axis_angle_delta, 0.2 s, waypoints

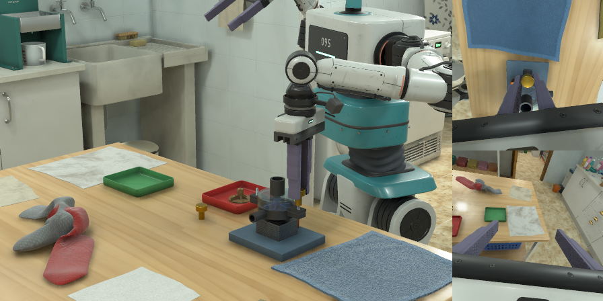R 300 -362 395, 84 7 -54, 14 -98 10, 128. L 437 413 137, 0 0 -100, 84 54 0, 27. Base. Camera 1131 1721 668, -36 -89 -29, -93 38 -1

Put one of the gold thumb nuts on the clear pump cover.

right position: 0.0 0.0 0.0
left position: 0.0 0.0 -0.5; rotation: 0.52 0.02 -0.86 0.1; gripper: 1.9
base: 0.0 0.0 0.0
